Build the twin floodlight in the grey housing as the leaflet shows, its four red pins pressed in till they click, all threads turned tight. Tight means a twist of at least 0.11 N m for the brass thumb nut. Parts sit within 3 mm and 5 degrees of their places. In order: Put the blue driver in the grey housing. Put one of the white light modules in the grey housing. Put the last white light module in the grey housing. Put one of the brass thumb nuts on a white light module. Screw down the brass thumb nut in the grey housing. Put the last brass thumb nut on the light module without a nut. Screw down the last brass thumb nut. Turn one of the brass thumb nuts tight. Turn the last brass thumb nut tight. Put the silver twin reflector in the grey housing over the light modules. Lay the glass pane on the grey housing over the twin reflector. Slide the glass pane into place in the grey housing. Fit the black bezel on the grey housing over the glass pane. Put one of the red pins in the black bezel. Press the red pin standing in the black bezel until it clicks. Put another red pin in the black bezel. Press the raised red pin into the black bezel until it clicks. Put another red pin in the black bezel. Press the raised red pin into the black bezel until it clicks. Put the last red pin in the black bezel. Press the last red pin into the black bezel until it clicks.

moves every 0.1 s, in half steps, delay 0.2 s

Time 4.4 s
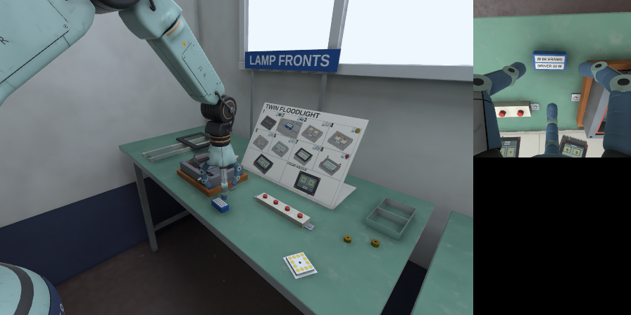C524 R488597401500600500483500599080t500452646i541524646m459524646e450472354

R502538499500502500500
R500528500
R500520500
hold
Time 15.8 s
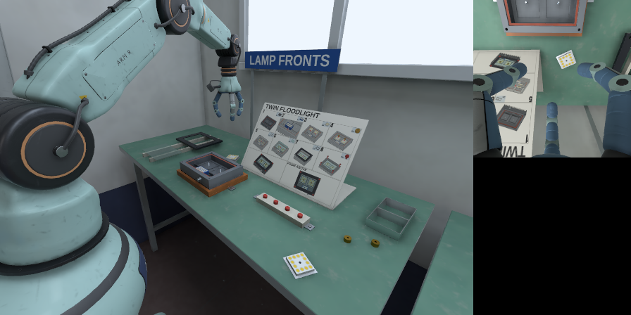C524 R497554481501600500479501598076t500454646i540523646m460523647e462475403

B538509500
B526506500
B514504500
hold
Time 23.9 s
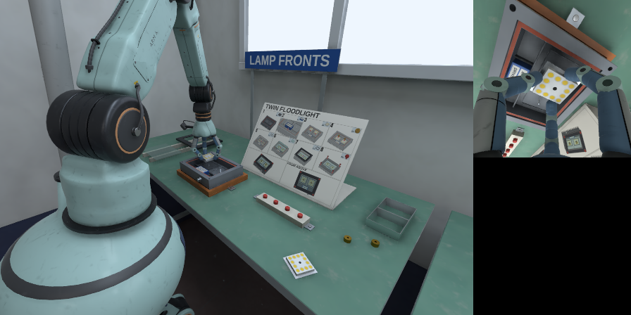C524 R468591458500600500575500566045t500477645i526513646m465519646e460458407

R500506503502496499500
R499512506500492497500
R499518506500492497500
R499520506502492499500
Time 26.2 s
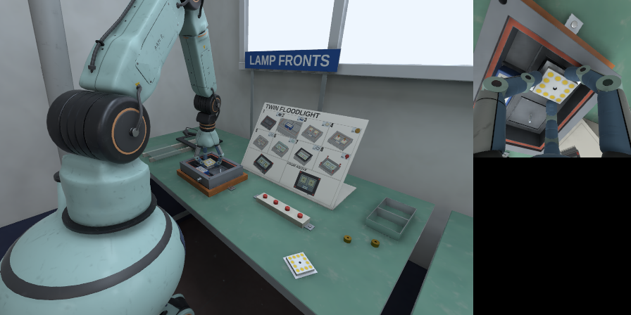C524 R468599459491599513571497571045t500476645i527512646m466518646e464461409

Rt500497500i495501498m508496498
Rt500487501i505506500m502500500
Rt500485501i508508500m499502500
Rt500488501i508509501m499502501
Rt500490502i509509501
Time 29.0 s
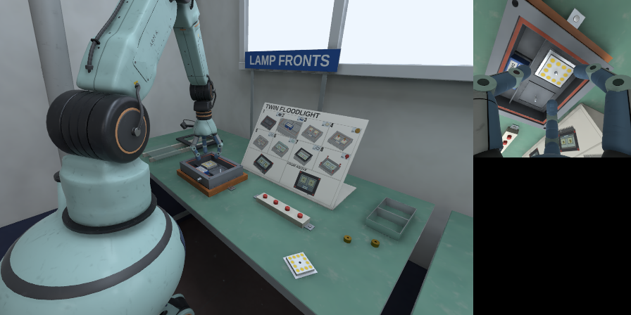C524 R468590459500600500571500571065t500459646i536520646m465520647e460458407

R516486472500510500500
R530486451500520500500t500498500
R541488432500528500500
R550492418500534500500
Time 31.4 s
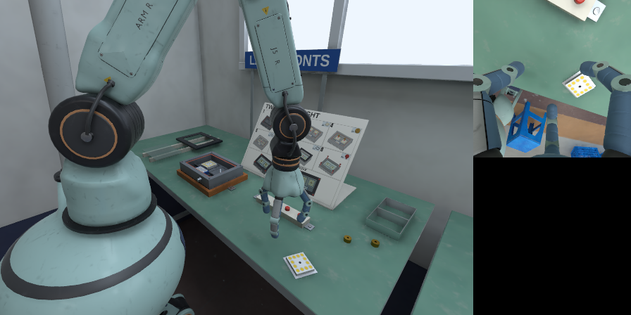C524 R528593357500600501552501414084t500450647i543525646m457525647e495451357

R528520455497524500500
R517518474499514498500
R507514487
R502506496
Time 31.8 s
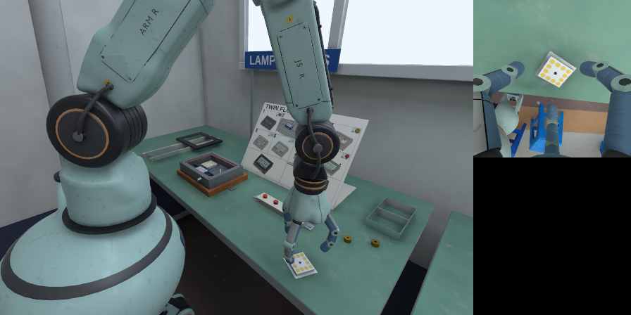C524 R535597345500600500533500406084t500450647i543525646m457525647e500455352

R502500499500500500500
R500500500
hold
R498504501
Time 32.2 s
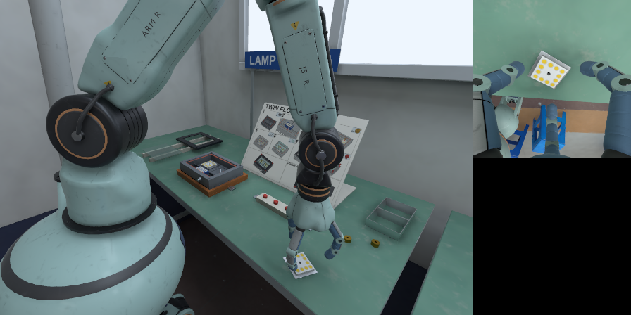C524 R536599343500600500531500405084t500450647i543525646m457525647e502457351

R497512502500502500500
R495522504
R495528507498504501500
R492530506
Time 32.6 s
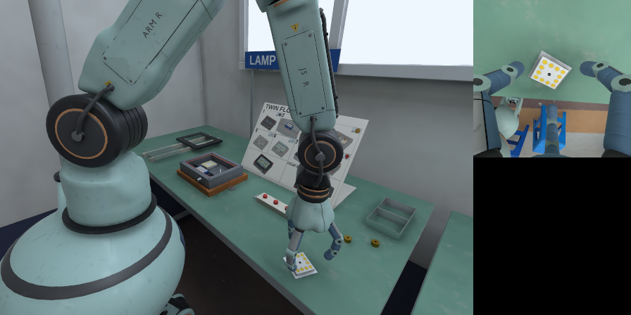C524 R536601343500600500530500405084t500450647i543525646m457525647e504458351

R495528504
R498522501
R502516499
R500510500
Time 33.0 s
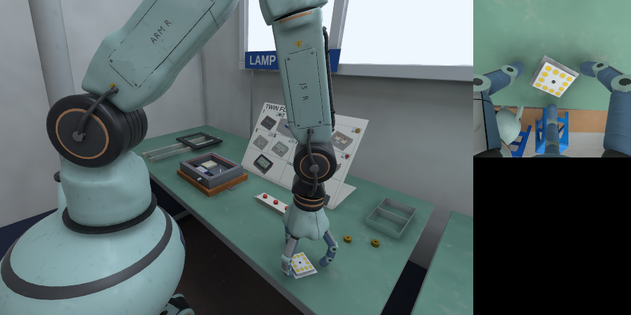C524 R535607344499600499529500404084t500450647i543525646m457525647e508462352

hold
hold
Rt500506500i495497500m505497500
Rt500512500i489494500m511494500
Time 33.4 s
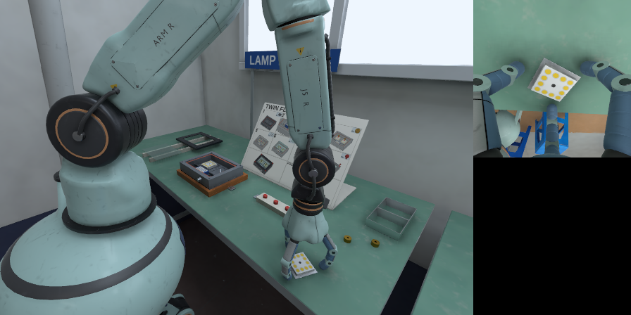C524 R535608344499600499529499404084t500450647i544525646m457525646e508463352

Rt500512500
Rt500512500i490494500m510494500
Rt500512500i490494500m510494500
Rt500513500i490494500m510494500
Rt500513499i490494500m511494500
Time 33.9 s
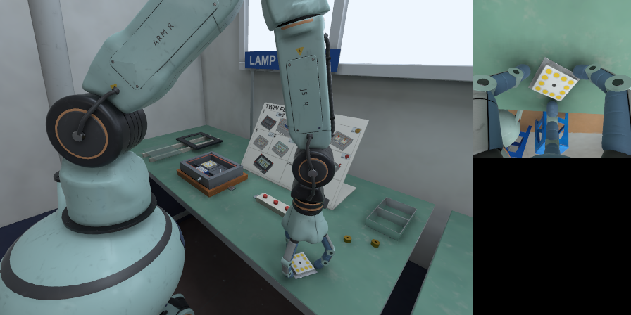C524 R534608344499600500529500404064t500461647i533519646m464521647e508463352

Rt500514499i500501500m501500500
Rt500510500
Rt500503498i493498498m507497498
Rt500505497i487493496m513493496
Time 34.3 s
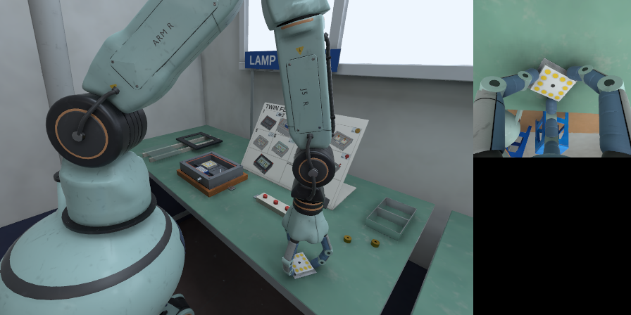C524 R534608344499600499529499404048t500474647i529515647m467517647e508463352

Rt500508496i483490494m517490495
Ri483492494m517492495
hold
hold
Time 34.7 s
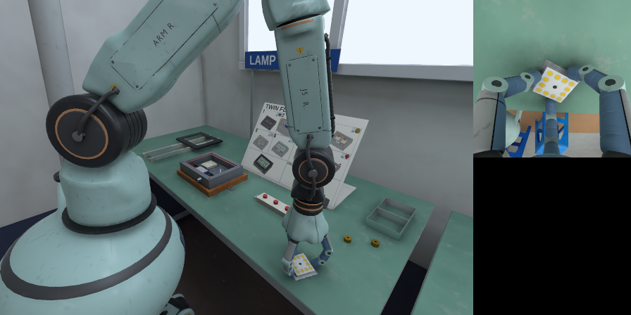C524 R535608344500600499529499404047t500475646i529514647m467516647e508463352

R501498502
R500490503
R498478507502498499500
R491470517502492499500
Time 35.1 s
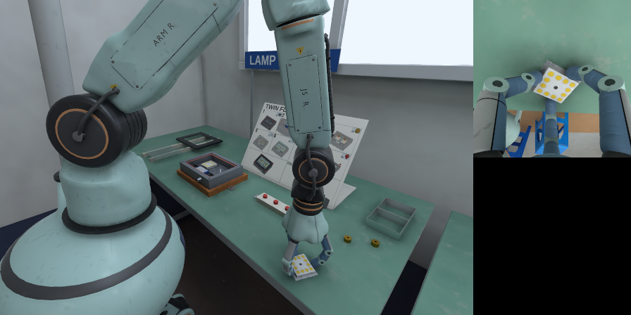C524 R535608344500600499529499404045t500476646i529514647m468516647e508463352

R478466540500478500500
R466466564500464500500
R457468582500454500500
R452470591501448502500
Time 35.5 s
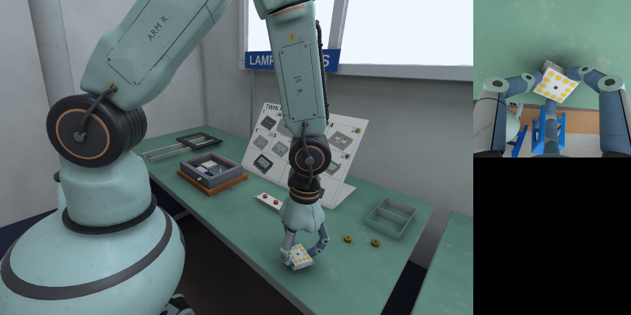C524 R532602349500600500536500407045t500476646i529514647m468516647e503458354

R449472593501446502500
R448476596501444502500
R447478597501440502500
R447480597500440500500
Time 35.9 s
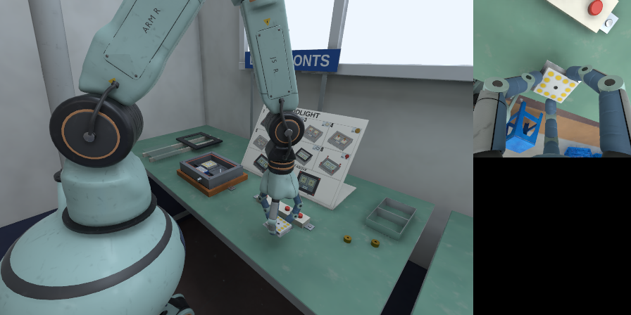C524 R521595370500600499571499430045t500476646i529514647m468516647e490450367

R447482597500440500500
R448484599501440502500
R450486598501442502500
R448488599501442502500
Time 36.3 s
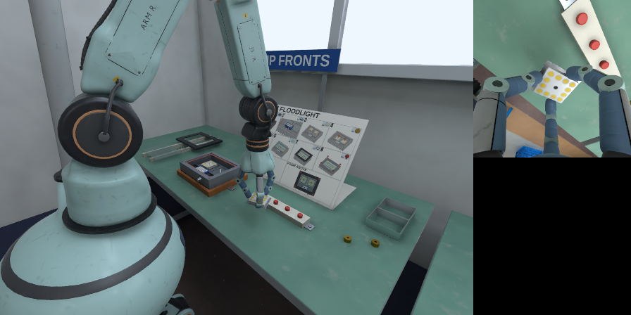C524 R511591388501600499593499463045t500476646i529514647m468516647e482448374

R447492597501442502500
R446494600501442502500
R446494600501446502500
R447496597501448502500
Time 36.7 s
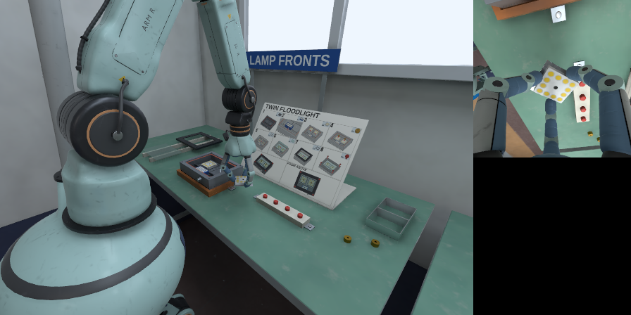C524 R499588412501600499599499512045t500476646i529514647m468516647e473448385

R448502596501448502500
R450506592501452502500
R458508579501460502500
R466510564501468502500
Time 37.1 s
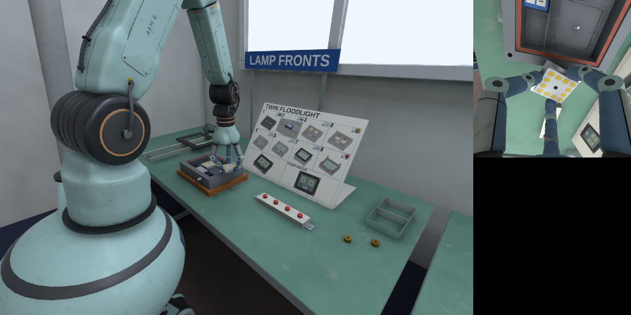C524 R488588433501600499587500549045t500476646i529514647m468516647e468451395

R478514543501480502500
R487516523501490502500
R495508509
hold
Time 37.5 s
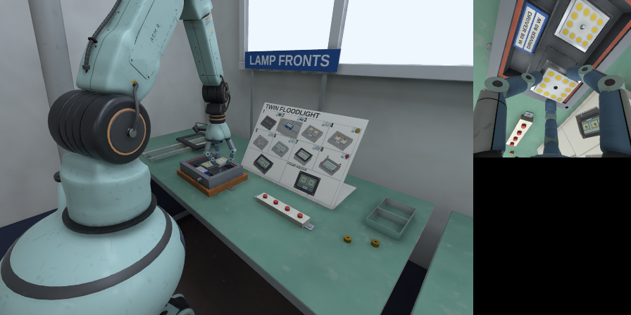C524 R481591445500600499575500566045t500476646i529514647m468516647e467455401

R500500500
hold
R502502499500498500500
R500506497502498499500
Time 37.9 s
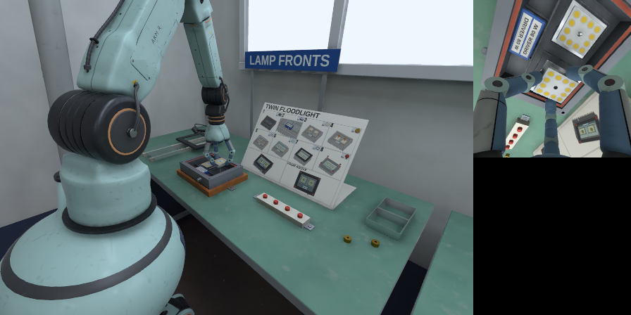C524 R481591446500600500575500566045t500476646i529514647m468516647e467456402

R498510494503498498500
R498514494503496498500
R499518496
R500516497
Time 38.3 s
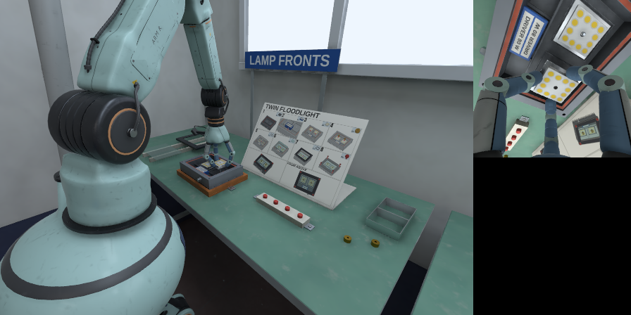C524 R481593445501600501573498568045t500476646i529514647m468516647e467456402

R502510499
R500504500
hold
hold
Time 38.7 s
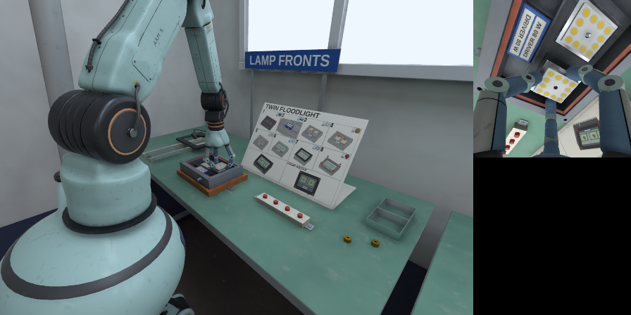C524 R481596445501600501573498568045t500476646i529514647m468516647e467457403

hold
R499502498
R499504498500498497500
R497506500495498494500
R498508501490500490500
R497510502487500490500
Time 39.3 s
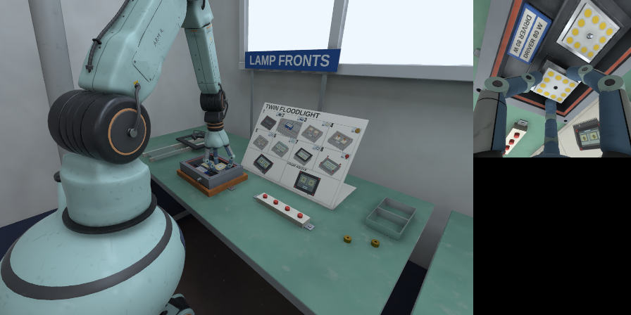C524 R481597445503600500572497569045t500476646i529514647m468516647e467458404

R497510502489500489500
R500508503491500492500
R501506502495500494500
R500504500
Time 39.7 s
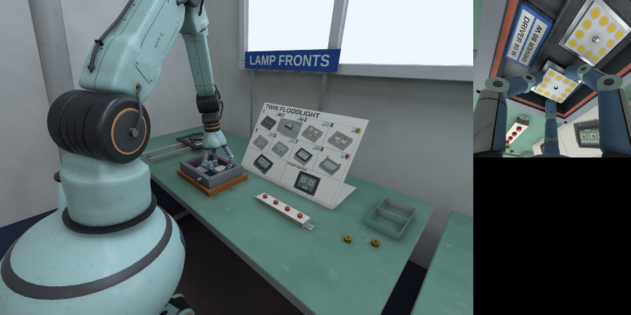C524 R481599445511599492572498569044t500477645i528512646m467516647e465461408

R499502498499500498500
hold
hold
Ri484495495
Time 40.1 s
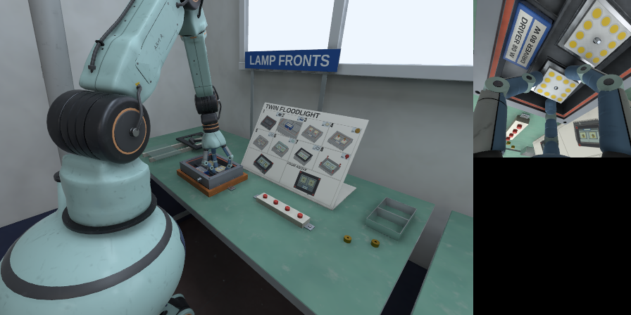C524 R481599445513599491572497569044t500477645i528512646m467516647e464461409

Rt500500499i489498497m513495497
Rt500490501i499503500m505500499
Rt500484501i506507500m499503499
Rt500485501i507508500m498504500
R500502500t500487501i507508500m497504500
Rt500487502i503504500
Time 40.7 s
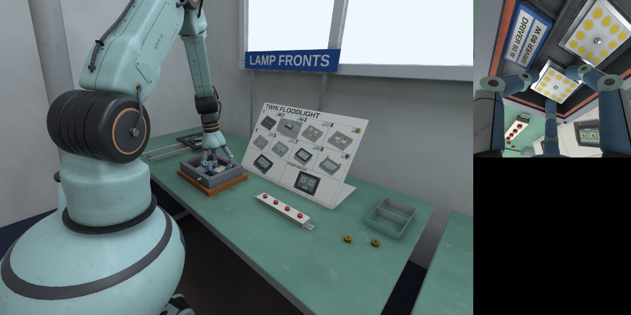C524 R481599445513599491572497569052t500470645i531515646m467518646e464461409

Rt500486502i500501500
Rt500485502
R496502495t500484502
R496500495t500483503
R493496498t500482503m499500500
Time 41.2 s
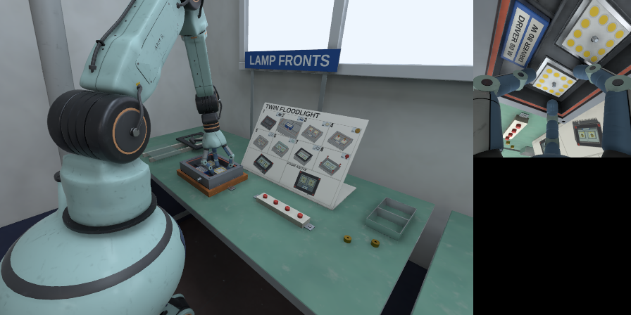C524 R481599446513599491572497569060t500467645i535520646m466520646e464461409

R492492499t500482503
R493490498502500503500t500482502m500499500
R496486495506500508500t500484502
R502474499509500511500t500496500
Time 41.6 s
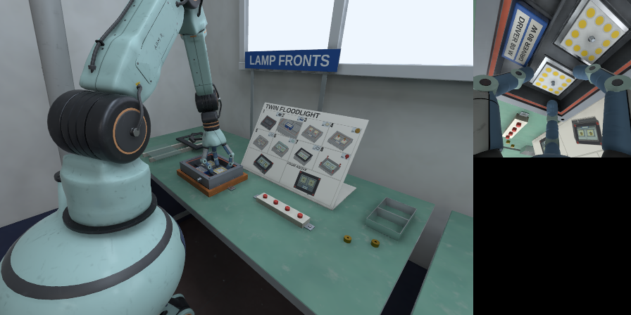C524 R481597446513599491572497569064t500461646i534520646m465521646e464460409

R503470500511500514500t500507500
R502474499510500513500t500512499
R502480499507502509500t500511499
R501488502
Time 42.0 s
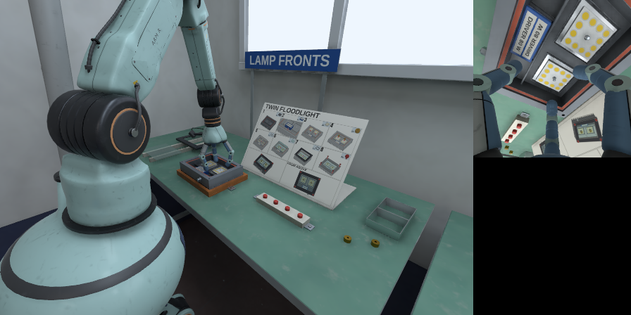C524 R480593446505600497572499569072t500448648i534520646m465520646e465456403

R501496502501500502500
R500500500t500501500
Rt500501500
hold
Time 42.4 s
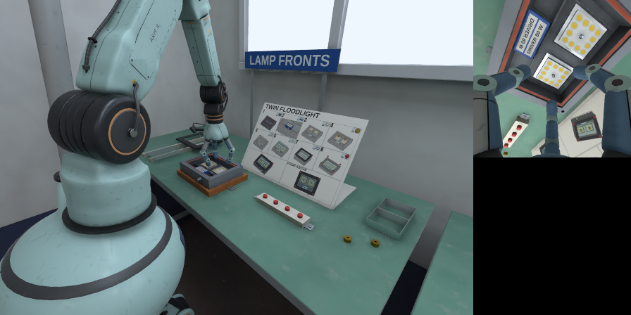C524 R480590446500600500573499569065t500459647i534520646m465520646e466454400

hold
hold
R499500498
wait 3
R508494494500498500500t500512500i490494500m510494500
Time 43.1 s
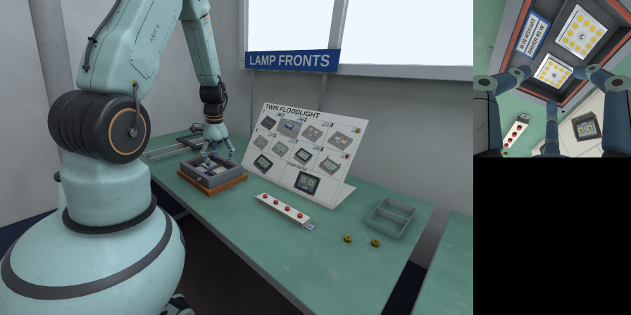C524 R480590445500600500573499569064t500460647i534520646m465520646e466454400

R518488484
R534486469500494500500t500513500i490494500m511494500
R551486455498492501500t500506500i496497500m505498500
R567490443498492501500t500504500i496497500m504498500
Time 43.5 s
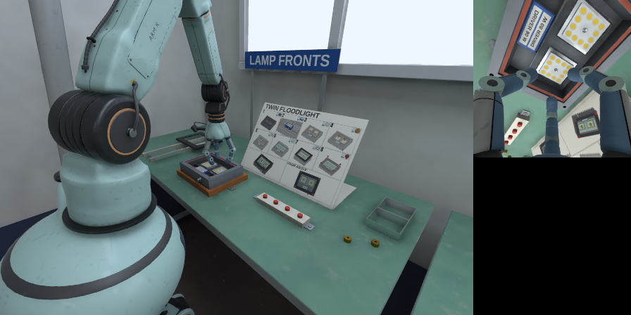C524 R484588442500600501571499570042t500472647i525515646m474514647e467452397

R577494430499490498500t500503499i497498499m503499499
R580496427499490498500t500506498i493496498m507496498
R580498427499490498500t500502499i498499499m502499499
R580502427499492498500t500505499i494497498m506496498
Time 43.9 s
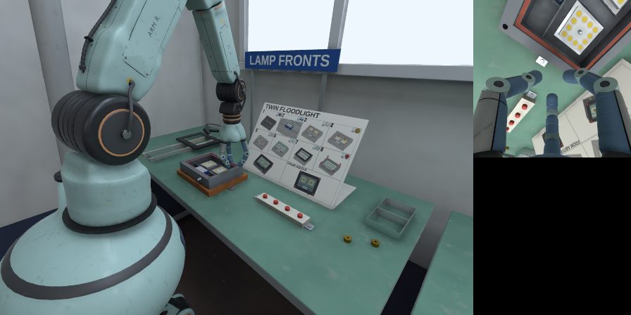C524 R499586428500600500566500575031t500478646i521512646m479512646e473450389

R581504429499492498500t500497501i502501501m498501501
R581506429499490498500
R581506429499490498500i503502502
R579508428499490498500
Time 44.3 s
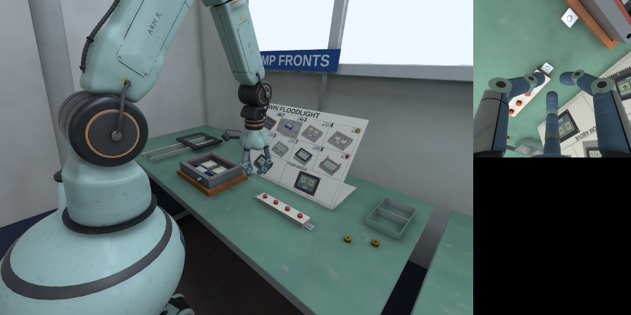C524 R514587414500600500561500579027t500479646i519511645m481511645e479450383

R580510427497490500500
R581510429499490498500
R581512429499488498500
R580512427499486498500
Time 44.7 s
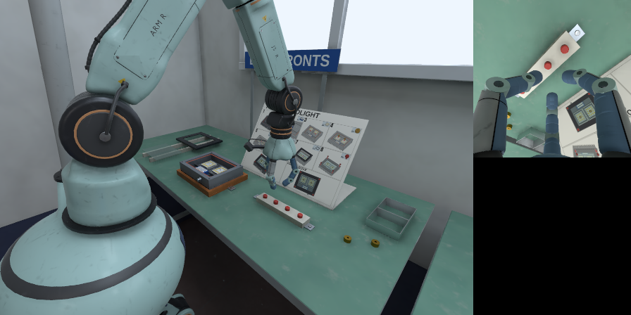C524 R534589396499600500554500584032t500476646i521512647m479512646e491453376

R579514428499486498500
R579516428497484500500
R579518428497482500500
R575522434499482498500
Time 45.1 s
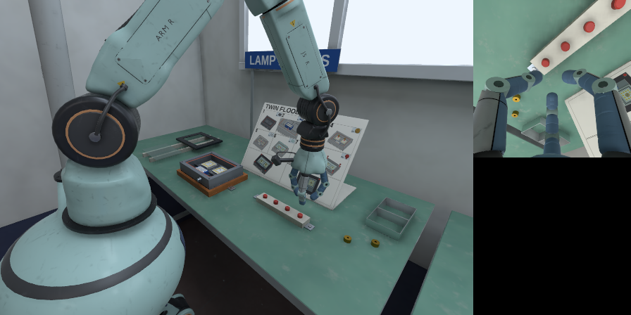C524 R551592380499600500545500590032t500476646i521512647m479512646e501459369

R570522437499484498500
R561522445499486498500
R550522456499488498500
R532520473499492498500
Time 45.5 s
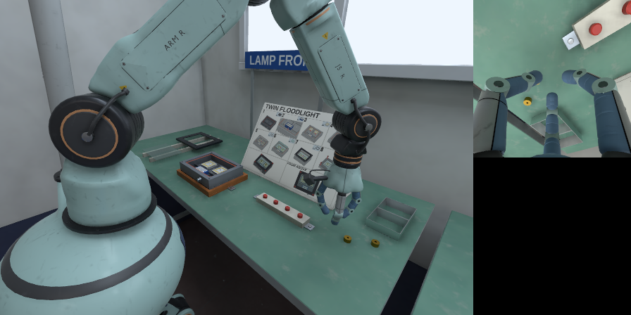C524 R565596367499600500534501594032t500476646i521512647m479512646e509465364

R516518485499494498500
R505510493
R502502499
hold
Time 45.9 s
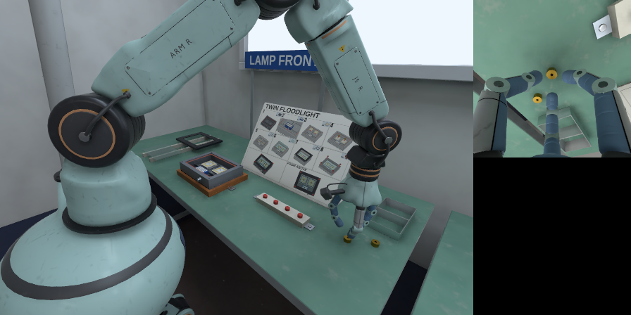C524 R571600362499600499528501596032t500476646i521512647m479512646e514471360

hold
hold
hold
R501500502
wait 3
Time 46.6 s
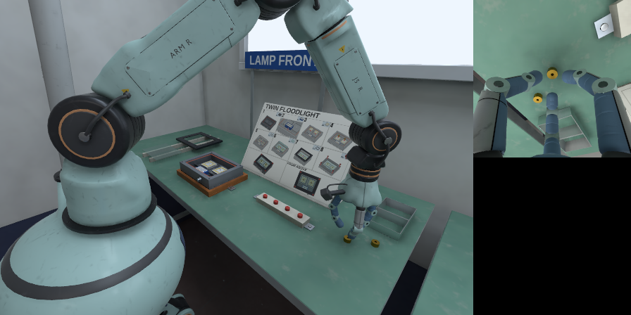C524 R571600362500600499529501596032t500476646i521512647m479512646e514471360

R499510498502500499500
R497522500
R497532500
R499534498
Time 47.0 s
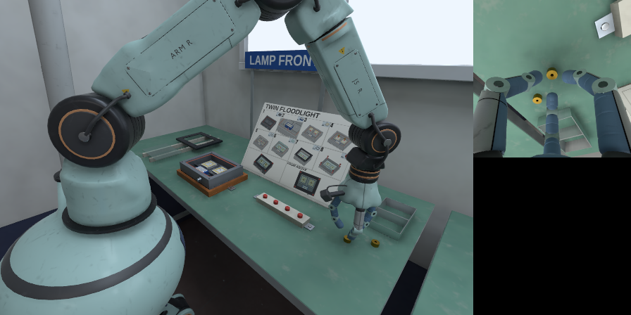C524 R571602362500600500529500596032t500476646i521512647m479512646e515473360

R499526498
R500516500
R500508500
R500502500
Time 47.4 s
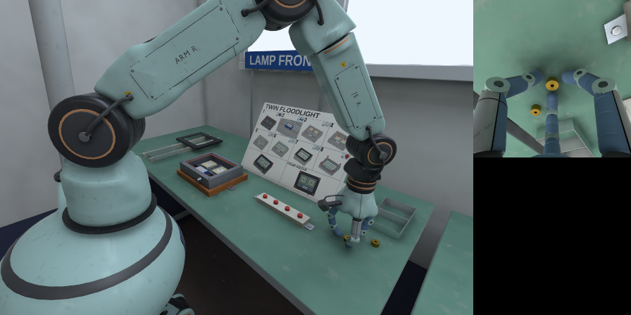C524 R570608362500600500529500596032t500476646i521512647m479512646e517476360

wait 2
Rt500504500i496498500m503498500
hold
Rt500505500m504498500
Rt500504500i495497500m504498500
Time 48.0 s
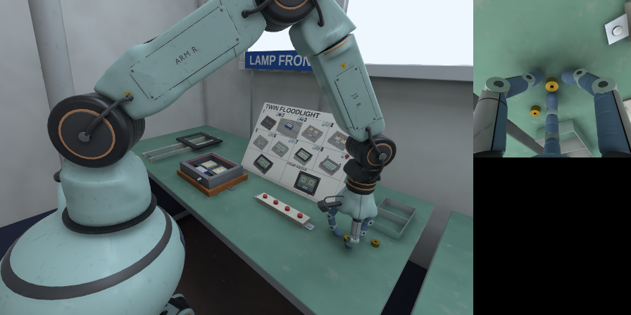C524 R570608362500600500528500596029t500478646i520511647m480511646e518476361

Rt500504500m504498500
Rt500504500i495497500m504498500
Rt500504500i495497499m504498500
Rt500505500i495497500m504497500
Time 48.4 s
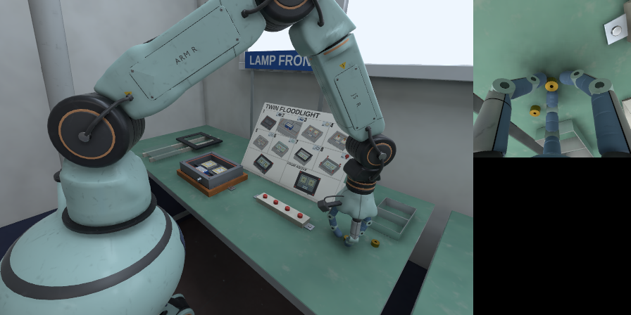C524 R570608362500600500528500596020t500484646i517510647m485509646e518476361

Rt500499500i495497500m499500500
Rt500501499i498499499m502498499
Rt500507496i491495495m509494495
Rt500514493i485491490m517490490
